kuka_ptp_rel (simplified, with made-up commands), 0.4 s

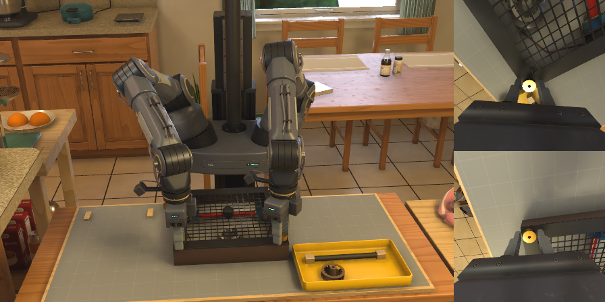R joints 2 61 19 60 -40 69 -65, 622 -140 830, 0 0 -100, -100 -2 0, 35. L joints -27 63 -35 64 12 61 61, 606 116 830, 0 0 -100, -85 52 0, 35. Torso joints 465. Base. Camera 1688 1 1592, -90 -2 -44, -1 100 -2

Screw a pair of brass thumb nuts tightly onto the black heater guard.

R: PTP_REL {A1 0.36, A2 0.15, A3 0.94, A4 -0.17, A5 -0.78, A6 0.50, A7 -7.38}
R: GRIP(22.4)
L: PTP_REL {A1 -0.34, A2 0.34, A3 -1.15, A4 -0.07, A5 1.59, A6 0.19, A7 6.78}
L: GRIP(20.2)
